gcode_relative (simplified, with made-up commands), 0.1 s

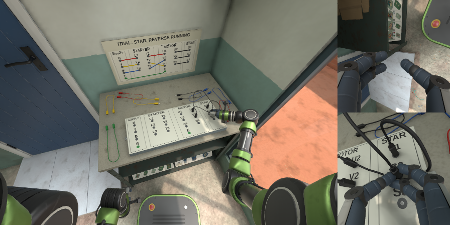R 643 -285 847, 69 33 -65, 24 -94 -23, 0, tips 0 -6 141, 12 14 148, -12 -3 141. L 188 220 695, 44 7 -90, -88 -16 -44, 22, tips 0 20 145, 12 -19 146, -12 -19 146. Base. Head 0 53. Camera 103 1 1551, 61 0 -80, 0 -100 0

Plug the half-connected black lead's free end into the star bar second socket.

T1 G91 G1 X0.2 Y0.1 Z-2.1 A0.0 B0.0 C0.0 S0.2
T2 G91 G1 X0.0 Y0.0 Z0.0 A0.0 B0.0 C0.0 S22.4
